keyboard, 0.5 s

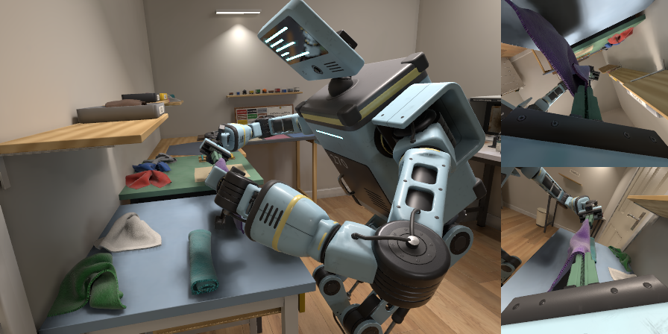R -124 230 980, 19 17 -97, -77 -58 -26, 3. L -79 230 747, -20 17 97, -81 -58 -6, 3. Base. Camera 1162, -1 25 97, 100 5 0

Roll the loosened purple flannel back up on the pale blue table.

R> d3 s12 i3 e3 l20 x3 L> d2 s13 i5 q3 l19 x3
